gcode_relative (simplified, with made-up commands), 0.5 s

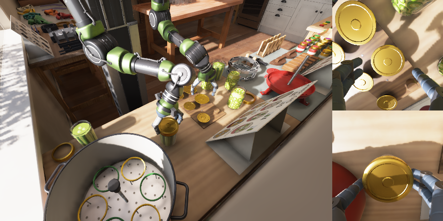R 475 -89 120, 1 0 -100, 4 100 0, 83, tips 0 -51 144, 12 50 146, -12 49 146. L 390 232 78, 0 0 -100, 75 67 0, 95, tips 0 57 145, 12 -56 147, -12 -55 147. Base. Camera 787 -332 641, -54 41 -73, 62 79 -2

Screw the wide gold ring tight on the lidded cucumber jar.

T1 G91 G1 X2.0 Y1.8 Z10.8 A0.0 B0.0 C0.0 S68.8
T1 M100 (thumb) 0.0 -20.0 4.9
T1 M100 (index) 0.0 16.5 2.6
T1 M100 (middle) 0.0 15.1 1.6
T2 G91 G1 X0.4 Y-0.1 Z-0.2 A0.0 B0.0 C0.0 S96.1
